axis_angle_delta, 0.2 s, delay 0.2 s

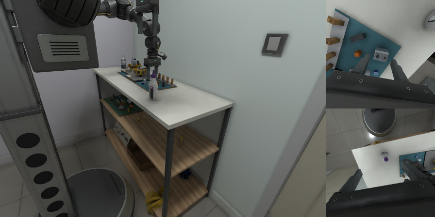R 380 -75 1160, 0 0 -100, 0 100 0, 110. L 535 116 897, 0 0 -100, -98 -22 0, 58. Camera -13 -721 1146, 55 71 -43, 80 -60 4

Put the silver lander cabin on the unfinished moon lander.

right position: 0.0 0.0 0.0
left position: -0.1 0.1 -2.7
